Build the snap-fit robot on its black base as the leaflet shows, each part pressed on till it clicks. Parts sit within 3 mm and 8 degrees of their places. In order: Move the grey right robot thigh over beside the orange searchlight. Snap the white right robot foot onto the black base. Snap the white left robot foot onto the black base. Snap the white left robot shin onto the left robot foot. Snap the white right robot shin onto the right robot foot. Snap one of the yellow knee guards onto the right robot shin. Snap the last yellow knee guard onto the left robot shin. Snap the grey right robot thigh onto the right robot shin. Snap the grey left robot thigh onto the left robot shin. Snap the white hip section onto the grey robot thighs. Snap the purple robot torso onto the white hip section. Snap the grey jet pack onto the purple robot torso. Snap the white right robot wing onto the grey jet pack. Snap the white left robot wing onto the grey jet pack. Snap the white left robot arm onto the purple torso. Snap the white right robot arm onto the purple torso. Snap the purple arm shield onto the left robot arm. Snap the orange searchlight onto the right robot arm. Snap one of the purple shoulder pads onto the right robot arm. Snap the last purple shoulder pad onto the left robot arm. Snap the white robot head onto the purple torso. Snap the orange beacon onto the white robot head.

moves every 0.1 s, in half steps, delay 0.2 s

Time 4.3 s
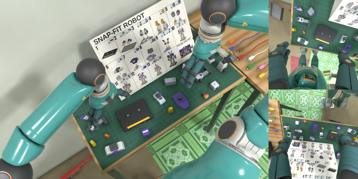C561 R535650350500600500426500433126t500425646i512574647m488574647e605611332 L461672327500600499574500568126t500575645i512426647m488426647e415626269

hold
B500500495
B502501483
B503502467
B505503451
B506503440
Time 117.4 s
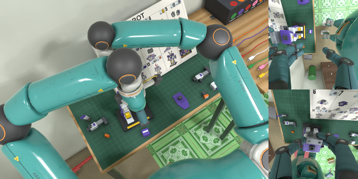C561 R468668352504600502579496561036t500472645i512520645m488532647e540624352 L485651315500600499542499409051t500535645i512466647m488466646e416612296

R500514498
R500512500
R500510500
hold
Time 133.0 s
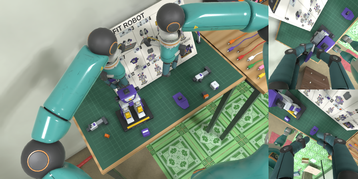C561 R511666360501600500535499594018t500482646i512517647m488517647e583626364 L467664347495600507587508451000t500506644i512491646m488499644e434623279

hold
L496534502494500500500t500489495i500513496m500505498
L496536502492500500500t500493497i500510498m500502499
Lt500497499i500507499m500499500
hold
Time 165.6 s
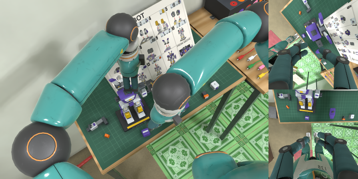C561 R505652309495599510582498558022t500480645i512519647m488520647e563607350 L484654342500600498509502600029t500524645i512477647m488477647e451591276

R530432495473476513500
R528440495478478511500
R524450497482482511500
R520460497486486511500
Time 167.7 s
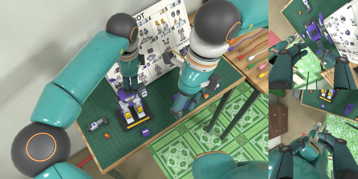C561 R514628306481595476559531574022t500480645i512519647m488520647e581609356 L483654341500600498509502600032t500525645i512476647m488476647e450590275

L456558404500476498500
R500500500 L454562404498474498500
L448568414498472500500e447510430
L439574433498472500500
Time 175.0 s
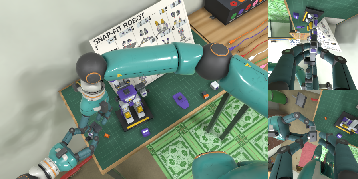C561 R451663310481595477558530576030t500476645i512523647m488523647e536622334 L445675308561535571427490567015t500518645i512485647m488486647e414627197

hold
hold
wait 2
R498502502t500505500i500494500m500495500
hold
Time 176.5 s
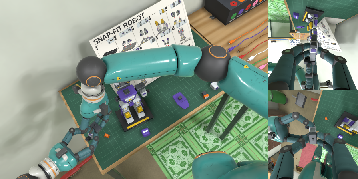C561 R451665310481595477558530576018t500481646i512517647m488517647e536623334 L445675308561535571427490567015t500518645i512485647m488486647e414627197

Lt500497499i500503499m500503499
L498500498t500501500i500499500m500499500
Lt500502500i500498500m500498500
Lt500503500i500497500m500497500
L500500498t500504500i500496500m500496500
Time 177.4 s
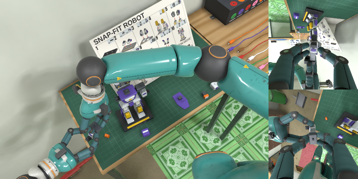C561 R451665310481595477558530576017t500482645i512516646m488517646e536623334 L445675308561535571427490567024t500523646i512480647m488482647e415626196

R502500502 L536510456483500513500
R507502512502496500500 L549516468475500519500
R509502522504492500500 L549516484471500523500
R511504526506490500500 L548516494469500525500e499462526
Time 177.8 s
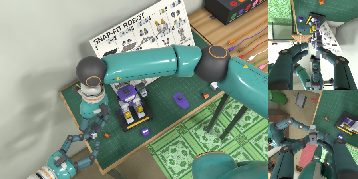C561 R451665310481595477558530576017t500482645i512516646m488516646e536623334 L447675300559542569427491568027t500523646i512479647m488479647e416620191

R509502526510480498500e500494498 L546514494467500528500e496466536
R505496526514468497500 L544512496465500528500e492476546
R501502526516462495500 L542520496465500528500
R499488530520456495500 L542514498463500532500
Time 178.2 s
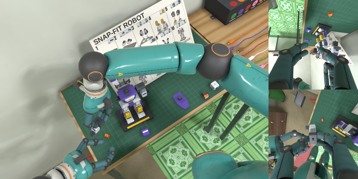C561 R453664315483597480550526582017t500482645i512516646m488516646e537621334 L457679297549566557429492570027t500523646i512479647m488478647e417612195

R501492532522444491500 L556522495454498538500
R502494536524434489500 L566526497450498542500
R502494538523428485500 L568526499452498542500e520490679
R504496540519428483500 L564526497458498538500e540488672
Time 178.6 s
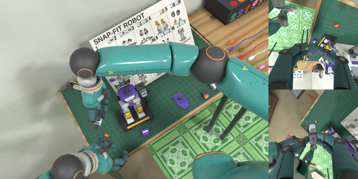C561 R454664322494599489520512597017t500482645i512516646m488517646e532618329 L468684295530589533431496572027t500523646i512479647m488478647e414610213

R508504542517432481500 L552520496469498527500
R514514539513444483500 L538516494479498517500
R517520525508468490500 L518508497
R517524515 L506502500
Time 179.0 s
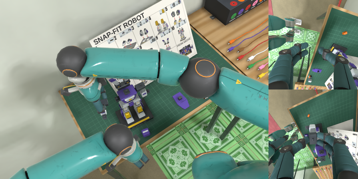C561 R455664331508600504469499595017t500482645i512516646m488517646e524614317 L480689294503600505431499573027t500523646i512479647m488478647e421609247

R510516508
hold
hold
hold
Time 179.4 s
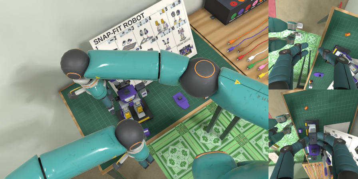C561 R459668335512599508456498590017t500482645i512516646m488517646e526616320 L482690293500600500431500572027t500523646i512479647m488478647e423609253

hold
R508506506500502500500
R519510511
R519510511500502500500
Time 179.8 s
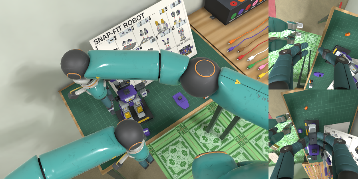C561 R459668335512599508456498590017t500482645i512516646m488517646e526616320 L482690293500600500431500572027t500523646i512479647m488478647e423609252

R510508506500502500500
R504510502
R500512500
R500512500
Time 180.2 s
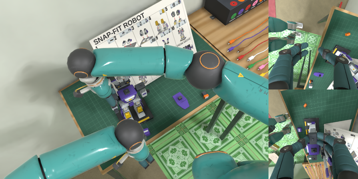C561 R462670337512599508458498591017t500482645i512516646m488517646e529617326 L483690293500600500431500572027t500523646i512479647m488478647e423609252

R500510500
R500506500
R500504500
hold
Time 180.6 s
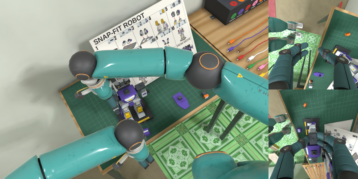C561 R462672337512599508458498591017t500482645i512516646m488517646e530618326 L482690293500600500431500572027t500523646i512479647m488478647e423609252

hold
R500502500t500507498i500495499m500495499
Rt500499500i500499500m500499500
R500500500t500498500i500501500m500502500
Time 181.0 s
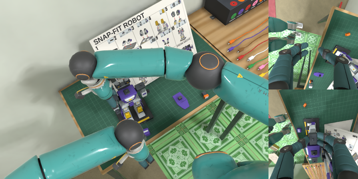C561 R462672337512599508458498591017t500482645i512516646m488517646e530619326 L482690293500600500431500572027t500523646i512479647m488478647e423609252

Rt500497500i500503500m500503500
Rt500497500i500504500m500504500
R500498500
R500492500t500498500i500503500
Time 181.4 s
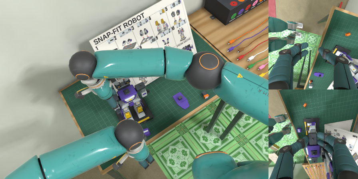C561 R462672337512599508458498591021t500480645i512518647m488518646e529619326 L483691293500600500431500572027t500523646i512479647m488478647e423609252

R500484500m500502500
R500480500t500499500
R500480502500498500500
R498486508496486504500
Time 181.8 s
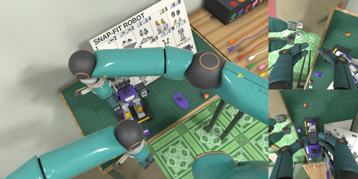C561 R462671337512599508458498591027t500477645i512522647m488521647e529618326 L482690293500600500431500572027t500523646i512479647m488478647e423609252

R499494514492472508500
R499498518490466510500
R497500518490466510500
R497502514490470508500
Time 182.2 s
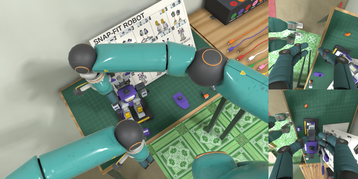C561 R462668338508599506449499586028t500477645i512522647m488522647e531616328 L482690293500600500431500572027t500523646i512479647m488478647e423609252

R496506510492476506500
R496516506496486504500
R494524504
R494526504
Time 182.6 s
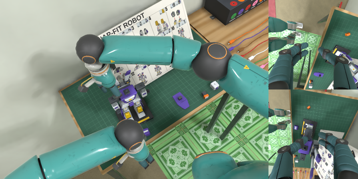C561 R461668341501600501431500572028t500477645i512522647m488522647e534617331 L482690293500600500431500572027t500523646i512479647m488478647e423609252

R494530506
R494530506
R494530506t500499502
R494530506
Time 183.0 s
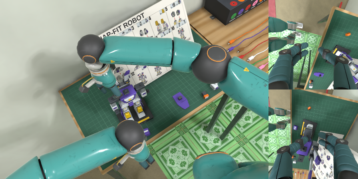C561 R460669342501600499429501571027t500478644i512522647m488522647e533618330 L483690293500600500431500572027t500523646i512479647m488478647e423609252

Rt500498503
hold
Rt500498504
R494528506t500500503i500495500m500496500 Lt500499500i500501500m500501500
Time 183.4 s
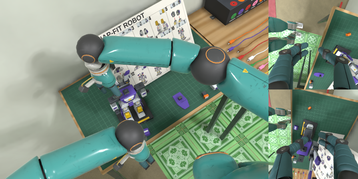C561 R460669342502600499429502571027t500478644i512522647m488522647e532618330 L483691293500600500431500572027t500523646i512479647m488478647e423609252

R498516504t500502502m500495500
R500502500t500503501i500494500
R500490500t500504501m500495500
R498476502t500505500m500497500
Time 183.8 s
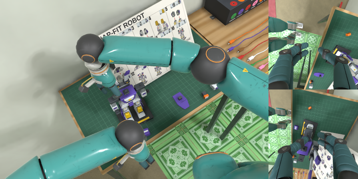C561 R461669341502600499429502571023t500479645i512518647m488519647e533618330 L483691293500600500431500572026t500522645i512479647m488479647e423609253

R500454504502506504500t500508497i500493498m500494498
R504440510500514506500t500516493i500487495m500487495
R515424521499530512500t500500501i500501500m500500501
R529418531497544518500t500496502i500504501
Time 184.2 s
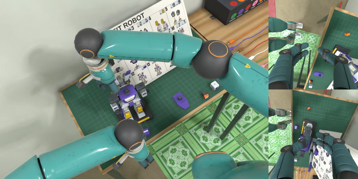C561 R460662342500600500431500573011t500485644i512513646m488514646e534615331 L482690293500600501431499572025t500522645i512480647m488479647e423609252

R555436529493550522500m500506503
R575462521491552522500m500503500
R589480516487554521500 L506494508
R597482512483560523500e633526566 L513480519
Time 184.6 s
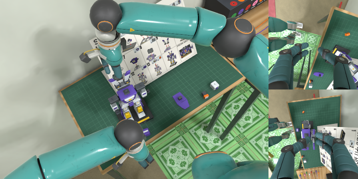C561 R469647348485599500459494591013t500485645i512514646m488515647e547608341 L482690293500600501431500572025t500522645i512480647m488479647e423609252

R604482507479564525500e641530552 L528482543498492500500
R604476503475564527500e642522536 L547500572498480498500
R596462498471562527500 L560516591500468498500
R588454492467560524500 L564528595500462498500
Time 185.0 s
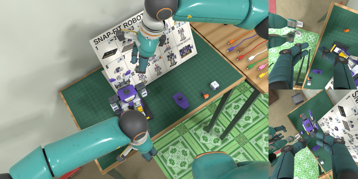C561 R489642350466594499503502600014t500484645i512515646m488516646e575613355 L487687300500600500428500569025t500522645i512480647m488479647e426608257

R584438488465558524500 L563528597502458498500
R584432488463554524500 L563528597502456498500
R584442496465548522500 L563532597500454496500
R584460508469540517500 L563532597500452496500
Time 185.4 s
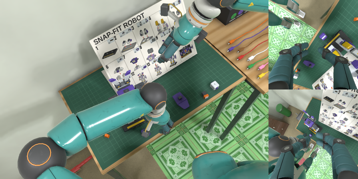C561 R508630349447585497543529585014t500484645i512515646m488516646e603613357 L501693321501600500411501546025t500522645i512480647m488479647e440613275

R575480517475528513500 L563534597500454498500
R559490519484516509500 L563534597502458498500
R535498514492508504500 L556538588502464498500
R514500505 L548540578502470498500
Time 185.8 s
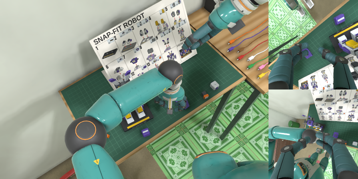C561 R525622351436577496558552563014t500484645i512515646m488516646e627612350 L515700341503600499401503513025t500522645i512480647m488479647e459621289

L535542556502480500500
L517542529
L505532512502498500500
L500516504
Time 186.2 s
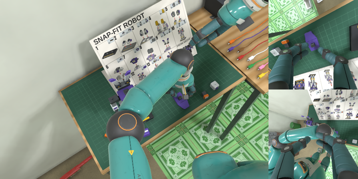C561 R528621352435576496559554561014t500484645i512515646m488516646e632612348 L525708356504600500400504494025t500522645i512480647m488479647e480631295

hold
hold
L498502500
hold
hold
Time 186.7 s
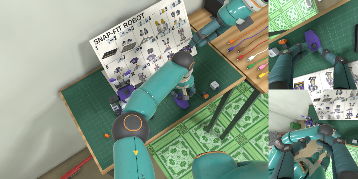C561 R528621352435576496559554561014t500484645i512515646m488516646e632612348 L525711356504600500400504493025t500522645i512480647m488479647e483633296

hold
L500512496
L498524492498500500500
L498528492
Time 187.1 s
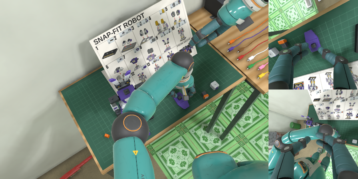C561 R528621352435576496559554561014t500484645i512515646m488516646e632612348 L525712356504600501400504493025t500522645i512480647m488479647e482634296

L500524496
L500518500
L500512500
hold
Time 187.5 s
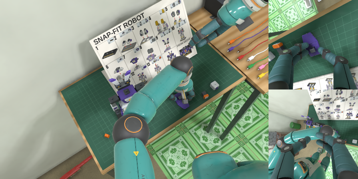C561 R528621352435576496559554561014t500484645i512515646m488516646e632612348 L525717355504600500400504493025t500522645i512480647m488479647e482637295

hold
L500502500
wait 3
Li500500499
hold
L500502500i500499499
Li500499500
hold
hold
Lt500495500i500504500m500505500
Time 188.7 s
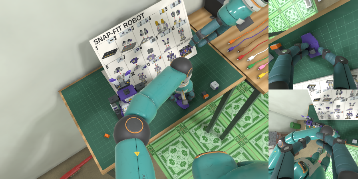C561 R528621352435576496559554561014t500484645i512515646m488516646e632612348 L525718355504600500400504493025t500522645i512479646m488479647e483638295

L502502500
Lt500495500i500504500m500505500
L502502500500500498500t500500499i500504501m500506500
Li500504501m500501500
Li500505500
Lt500501500i500506499
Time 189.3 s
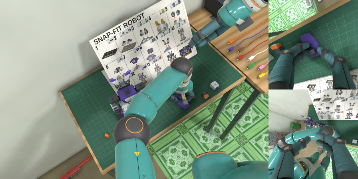C561 R528621352435576496559554561014t500484645i512515646m488516646e632612348 L525718355505600500400505493019t500519646i512483646m488483647e483638295

Lt500495499i500504498m500505498
Lt500494498i500503498m500506498
Li500501499
hold
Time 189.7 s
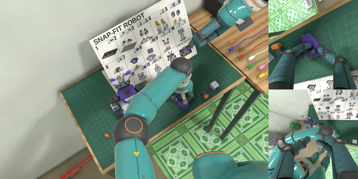C561 R528621352435576496559554561014t500484645i512515646m488516646e632612348 L525718355505600500400505493017t500520645i512488646m488484647e483638295

Lt500496499
hold
Lt500498500i500498501m500503499
Lt500501500i500493501m500498500
Lt500503501i500490501m500495500
Lm500495500
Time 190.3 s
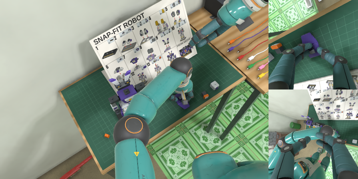C561 R528621352435576496559554561014t500484645i512515646m488516646e632612348 L525718355505600500400505493015t500519645i512489646m488484647e483638295

Lt500503501m500496500
L500498500m500496500
L500488500t500501500
L500476500500498502500m500499500
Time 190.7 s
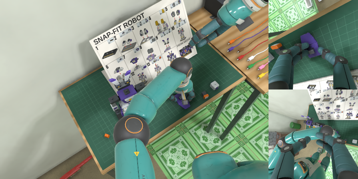C561 R528621352435576496559554561014t500484645i512515646m488516646e632612348 L525718355505600500400505493024t500521646i512480646m488480646e483638295

L498470502
L498472502m500501500
L498484500
hold
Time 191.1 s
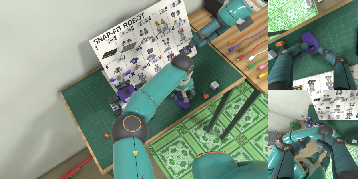C561 R528621352435576496559554561014t500484645i512515646m488516646e632612348 L525713355504600500400504493026t500522646i512479646m488478646e482635295

hold
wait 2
L506510500500502500500
L508520500
L506526500500502500500
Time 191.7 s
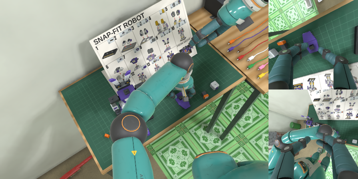C561 R528621352435576496559554561014t500484645i512515646m488516646e632612348 L525712355504600500400504493026t500522646i512479646m488479646e481634295

L502522500
L502516500
L502510500
hold
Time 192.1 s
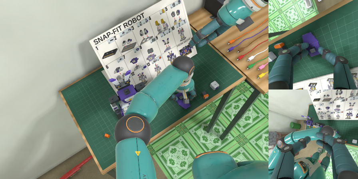C561 R528621352435576496559554561014t500484645i512515646m488516646e632612348 L526717355504600500400504494026t500522646i512479646m488479646e483637295

hold
hold
L498500500
hold
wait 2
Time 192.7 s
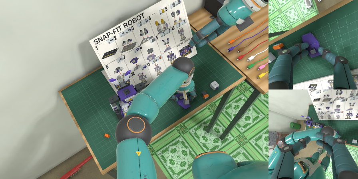C561 R528621352435576496559554561014t500484645i512515646m488516646e632612348 L526718355504600500400504494026t500522646i512479646m488479646e484638295

L500502500500500498500t500495500i500504500m500504500
hold
Lt500495500i500504500m500504500
Lt500495500i500504500m500504500
Lt500499500i500504500m500499500
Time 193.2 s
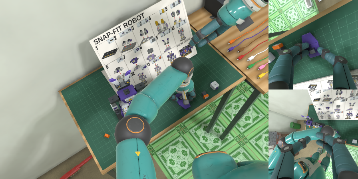C561 R528621352435576496559554561014t500484645i512515646m488516646e632612348 L526718355505600500400505494020t500519646i512482646m488481646e483638295

Li500504500
Li500504500
Lt500498499i500502500
Lt500494498i500502499m500504499
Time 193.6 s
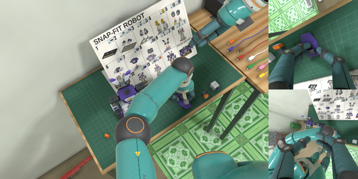C561 R528621352435576496559554561014t500484645i512515646m488516646e632612348 L526718355505600500400505494017t500517646i512486646m488481647e483638295

Lt500493498i500502499m500505499
hold
Lm500505499
Lt500496499i500502500m500504499
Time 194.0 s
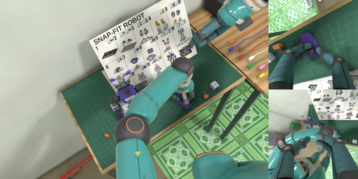C561 R528621352435576496559554561014t500484645i512515646m488516646e632612348 L526718355505600500400505494013t500515645i512489646m488481646e483638295

L500486500t500496498i500503499m500505498
L500464500t500495498i500503499m500506498
L496436500506508496500t500494498i500503499m500507498
L492412496514518489500t500494498i500503499
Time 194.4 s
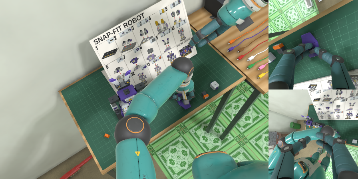C561 R528621352435576496559554561014t500484645i512515646m488516646e632612348 L526717355505600500400505494007t500511644i512490645m488484646e483637295

R498498500 L484400491523528485500t500493498i500503499m500508498
R496492500 L477400485531536481500t500493497i500503499m500510497
R494512502 L471400481537540478500t500492497i500503499m500511497
R490556502498498500500 L471404481541542480500t500492496i500504499m500513496
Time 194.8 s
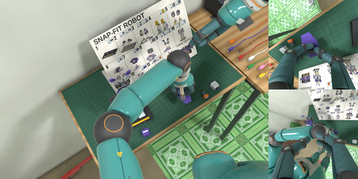C561 R528621352435576496558554561014t500484645i512515646m488516646e632612348 L524700355512599509401512507004t500510644i512494644m488483646e470626293

R486584503498498502500 L471408481545542484500
R480580501 L473410481547540486500t500491496
R476562499 L471408481550538490500
R474544497 L469408481550536492500m500514495e431490427
